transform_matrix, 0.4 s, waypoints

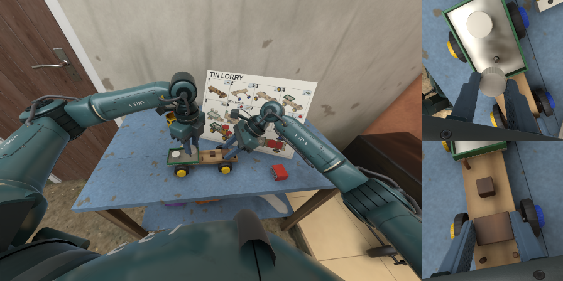R 466 39 68, -19 58 -79, 95 30 -1, 42. L 419 156 113, 0 0 -100, 94 -33 0, 29. Base. Head 13 44. Camera 110 18 466, 70 16 -69, 22 -98 0
right matrix: -0.230 0.955 -0.189 0.466 0.755 0.297 0.584 0.039 0.614 -0.009 -0.789 0.068; gripper: 0.042
left matrix: 0.334 0.943 0.002 0.419 0.943 -0.334 0.002 0.156 0.002 0.001 -1.000 0.113; gripper: 0.029
base: 0.000 0.000 0.000
head: 0.221 0.767

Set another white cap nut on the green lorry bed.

right matrix: -0.230 0.955 -0.188 0.466 0.755 0.297 0.584 0.039 0.614 -0.008 -0.790 0.068; gripper: 0.037
left matrix: 0.234 0.972 0.004 0.418 0.972 -0.234 -0.005 0.140 -0.004 0.005 -1.000 0.109; gripper: 0.018
head: 0.219 0.767
